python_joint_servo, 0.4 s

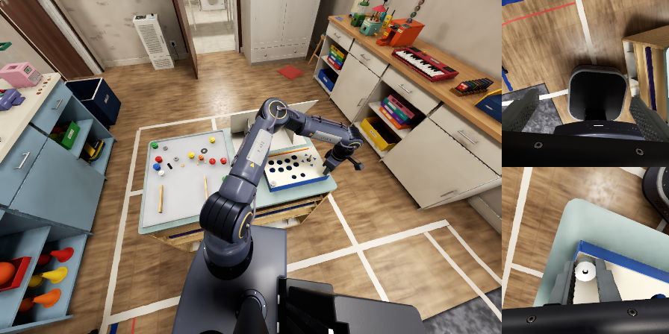R joints 110 57 -60 74 69 73 48, -335 -541 71, 0 0 -100, 68 73 0, 23. L joints -23 17 2 86 -19 86 28, 424 131 377, 0 0 -100, 0 -100 0, 110. Torso joints 474. Base. Head -83 57. Camera -22 -72 755, 7 -55 -83, -99 -12 0
right.servo_j([1.922, 0.993, -1.048, 1.290, 1.209, 1.268, 0.835])
right.gripper.move(0.023)
left.servo_j([-0.402, 0.290, 0.032, 1.509, -0.326, 1.500, 0.483])
left.gripper.move(0.110)
torso.move(0.474)
base.move(0.000, 0.000, 0.000)
head.move(-1.451, 0.986)

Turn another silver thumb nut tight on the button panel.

right.servo_j([1.899, 1.027, -1.116, 1.290, 1.264, 1.310, 1.706])
right.gripper.move(0.000)
head.move(-1.449, 0.986)
